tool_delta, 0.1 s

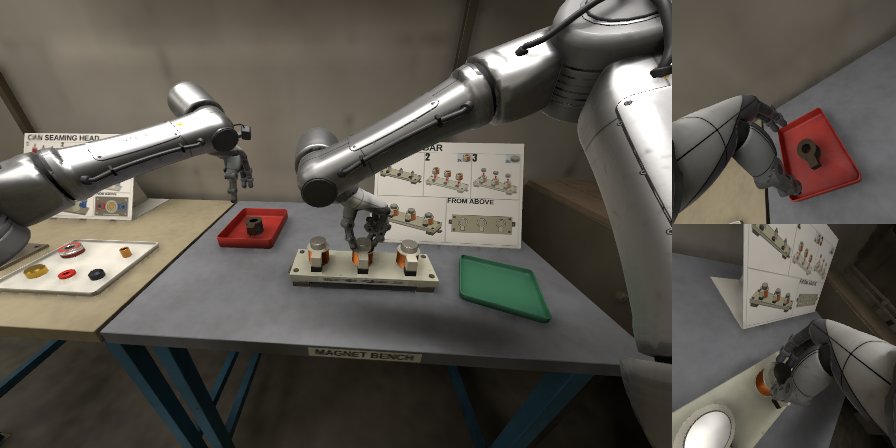R 64 297 457, 0 100 -1, 91 0 41, 34, tips 14 24 134, 26 73 135, 6 74 135, -11 47 60. L -258 231 611, 0 100 0, 6 0 -100, 89, tips 10 2 134, 26 -104 135, 7 -104 135, -11 -44 71. Camera 391, 0 48 88, 100 0 0

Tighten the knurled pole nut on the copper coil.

R501499500500500459501t500500499i500502500m500501500r500499500 L500500500500500500501t500500500i500500500m500500500r500500500
